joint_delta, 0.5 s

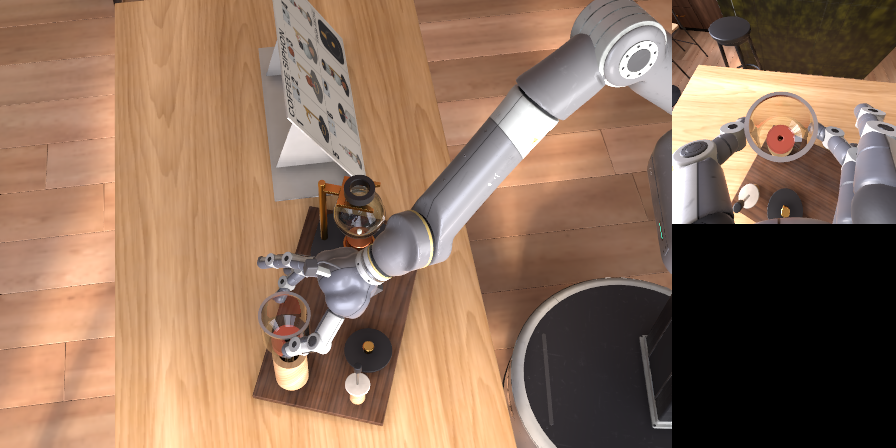R joints -8 40 20 97 80 -20 19, 792 271 231, 73 16 -67, 21 -98 0, 75, tips 0 -54 176, 30 100 175, 0 44 178, -30 104 172. Torso joints 858. Camera 666 989 1648, 3 -54 -84, -100 -4 -1

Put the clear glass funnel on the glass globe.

R537417534506759483259486t500528496i500496501m500462490r500494502
